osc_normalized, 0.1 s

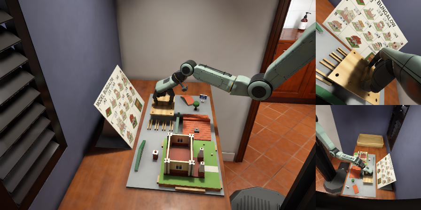R 738 -89 107, 7 -17 -98, 98 20 3, 35, tips 19 19 148, 19 92 150, 8 54 76, -14 51 68. Base. Camera 419 915 809, 27 -78 -57, -95 -32 -1

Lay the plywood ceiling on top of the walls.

[-0.063, 0.116, 0.042, 0.000, 0.000, 0.000, 0.66, 0.000, 0.000, 0.000, 0.000, 0.000, 0.000, 0.000, 0.000, 0.000, 0.000, 0.000, 0.000, 0.000, 0.000, 0.000]
